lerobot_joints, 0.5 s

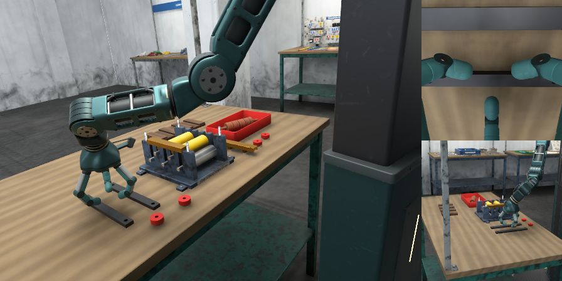R joints -60 26 60 -40 -78 -98, 370 357 29, 0 0 -100, -96 29 0, 48, tips 0 -32 136, 28 16 137, -28 16 136. Torso joints 823. Base. Camera -323 510 411, 77 -53 -36, -59 -80 -9
{"j1.pos": -59.6, "j2.pos": 25.6, "j3.pos": 60.1, "j4.pos": -39.8, "j5.pos": -77.8, "j6.pos": -97.8, "grip.pos": 33, "thumb_x.pos": 0.0, "thumb_y.pos": -32.1, "thumb_z.pos": 136.5, "index_x.pos": 28.4, "index_y.pos": 16.4, "index_z.pos": 136.5, "middle_x.pos": -28.4, "middle_y.pos": 16.4, "middle_z.pos": 136.4, "t1.pos": 822.9, "forward.pos": 0.0, "left.pos": 0.0, "turn_left.pos": 0.0}

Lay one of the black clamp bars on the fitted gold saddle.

{"j1.pos": -60.4, "j2.pos": 27.4, "j3.pos": 55.6, "j4.pos": -40.1, "j5.pos": -76.2, "j6.pos": -95.4, "grip.pos": 33, "thumb_x.pos": 0.0, "thumb_y.pos": -32.4, "thumb_z.pos": 136.0, "index_x.pos": 28.7, "index_y.pos": 16.7, "index_z.pos": 136.7, "middle_x.pos": -28.5, "middle_y.pos": 16.3, "middle_z.pos": 136.2, "t1.pos": 822.9, "forward.pos": 0.0, "left.pos": 0.0, "turn_left.pos": 0.0}
